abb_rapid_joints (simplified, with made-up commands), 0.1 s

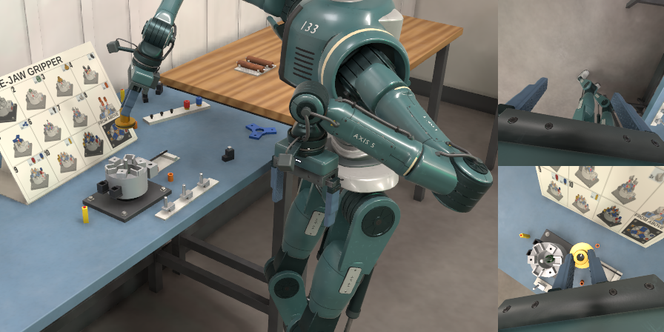R joints 106 40 -114 110 -107 67 79, 508 -165 195, 40 -4 -91, -7 -100 1, 24. L joints -43 65 64 135 90 -116 61, 232 420 238, -1 0 -100, 58 -82 0, 110. Torso joints 483. Base. Camera 603 1492 945, -21 -85 -48, -97 23 3
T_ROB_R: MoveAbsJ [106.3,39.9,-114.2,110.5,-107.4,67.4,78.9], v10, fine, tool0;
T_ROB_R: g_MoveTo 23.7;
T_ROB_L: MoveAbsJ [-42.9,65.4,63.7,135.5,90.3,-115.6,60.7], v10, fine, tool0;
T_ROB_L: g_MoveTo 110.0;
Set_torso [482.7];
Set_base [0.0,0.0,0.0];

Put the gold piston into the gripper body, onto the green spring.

T_ROB_R: MoveAbsJ [105.1,29.6,-112.3,105.3,-105.7,68.7,83.3], v500, fine, tool0;
T_ROB_R: g_MoveTo 18.8;
T_ROB_L: MoveAbsJ [-42.9,65.3,63.6,135.5,90.2,-115.5,60.6], v10, fine, tool0;
Set_base [0.0,0.1,0.0];
